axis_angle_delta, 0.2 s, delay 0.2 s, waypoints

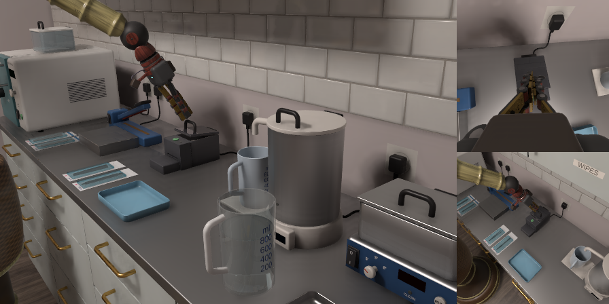R 232 -711 162, 18 -44 -88, -77 -62 15, 0. Camera -1098 -1046 519, 93 14 -34, 14 -99 -4

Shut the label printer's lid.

position: -0.2 0.1 -1.7; rotation: -0.96 -0.28 0.07 3.6
